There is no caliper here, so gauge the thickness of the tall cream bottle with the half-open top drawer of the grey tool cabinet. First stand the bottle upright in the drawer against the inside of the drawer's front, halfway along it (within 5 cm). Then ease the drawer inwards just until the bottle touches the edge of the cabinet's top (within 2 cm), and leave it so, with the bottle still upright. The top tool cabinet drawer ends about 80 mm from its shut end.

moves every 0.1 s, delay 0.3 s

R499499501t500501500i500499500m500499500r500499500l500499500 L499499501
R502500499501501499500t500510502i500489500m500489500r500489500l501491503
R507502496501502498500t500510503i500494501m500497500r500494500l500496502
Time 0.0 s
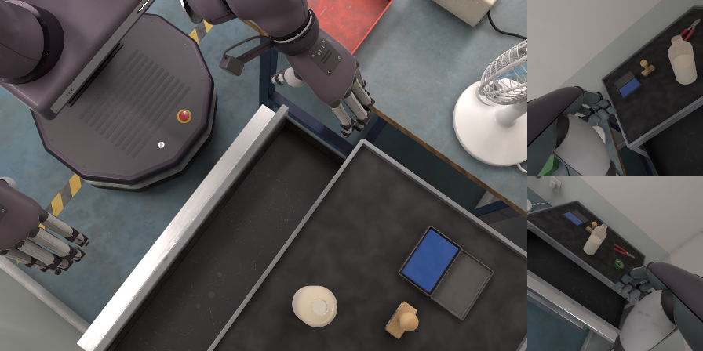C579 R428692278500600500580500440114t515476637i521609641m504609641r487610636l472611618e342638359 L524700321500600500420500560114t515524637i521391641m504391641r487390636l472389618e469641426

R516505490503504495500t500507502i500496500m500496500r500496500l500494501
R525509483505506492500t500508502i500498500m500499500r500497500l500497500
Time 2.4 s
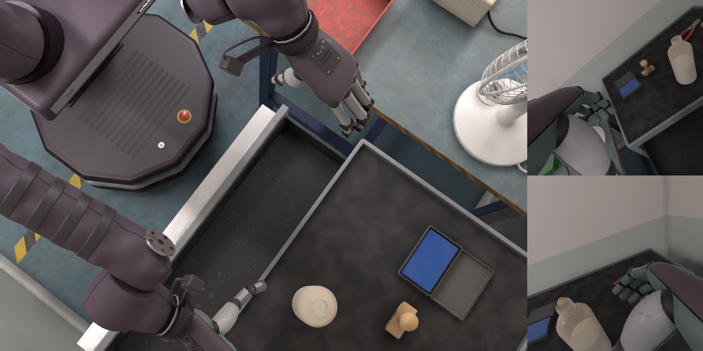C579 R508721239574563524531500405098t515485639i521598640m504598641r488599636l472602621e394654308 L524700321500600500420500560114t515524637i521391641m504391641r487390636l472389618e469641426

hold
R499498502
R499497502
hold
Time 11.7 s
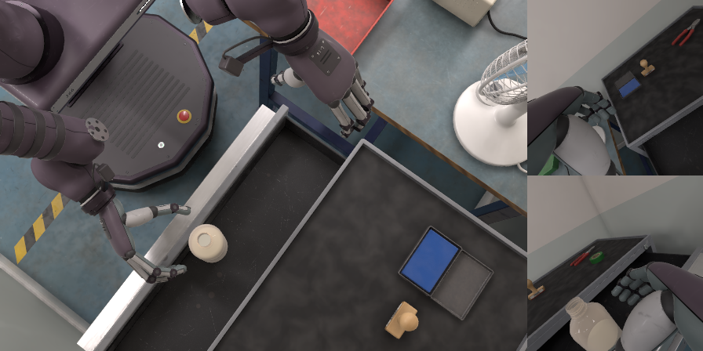C579 R465751275585551491488502401090t515490640i521595641m504594640r487595636l472598621e376646316 L524700321500600500420500560114t515524637i521391641m504391641r487390636l472389618e469641426

R487506531506514517500
R489511530506514517500
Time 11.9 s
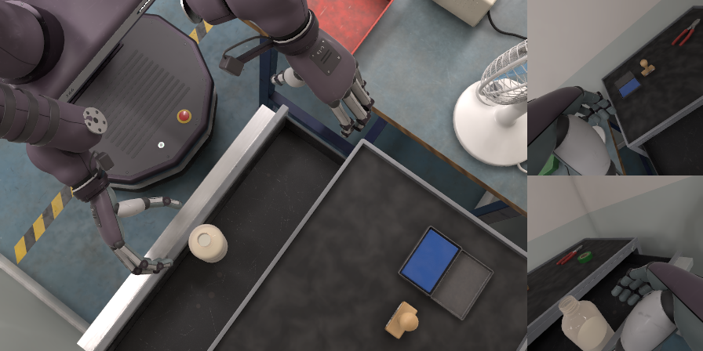C579 R462750278581558486481503402090t515490640i521595641m504595640r487595636l472598621e375644319 L524700321500600500420500560114t515524637i521391641m504391641r487390636l472389618e469641426

R493518526506514517500
R496525520506514517500
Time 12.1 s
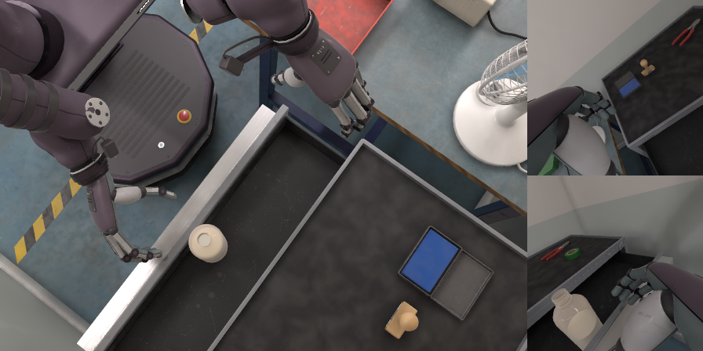C579 R458751284571567480470504405090t515490640i521595641m504595640r487595636l472598621e374641324 L524700321500600500420500560114t515524637i521391641m504391641r487390636l472389618e469642426

R500531513505513517500
R503535507505511515500
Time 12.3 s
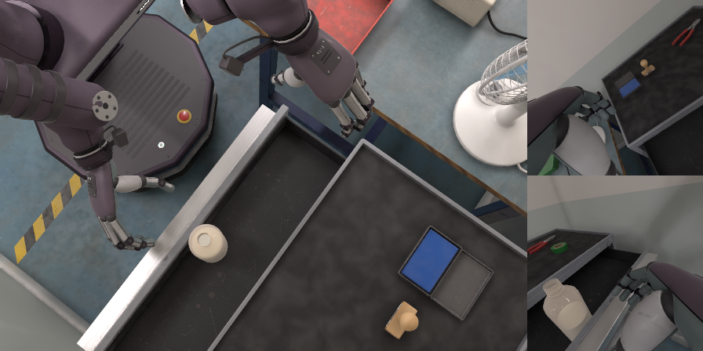C579 R456754288562575477461504408090t515490640i521595641m504595640r487595636l472598621e377642323 L524700321500600500420500560114t515524637i521391641m504391641r487390636l472389618e469642426

R504531503503508511500
R504524500
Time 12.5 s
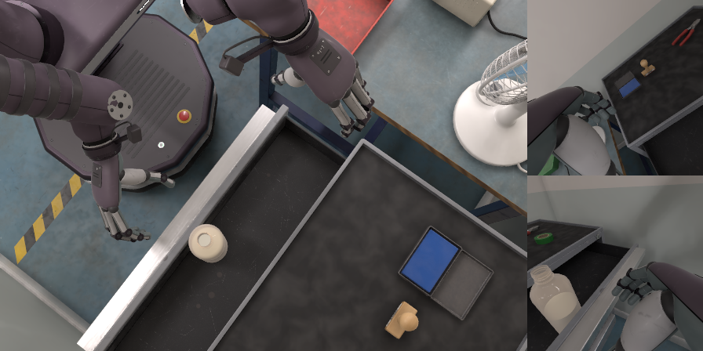C579 R455760290552581475454502411090t515490640i521595641m504595640r487595636l472598621e384645319 L524700321500600500420500560114t515524637i521391641m504391641r487390636l472389618e469641426

R502514500
hold
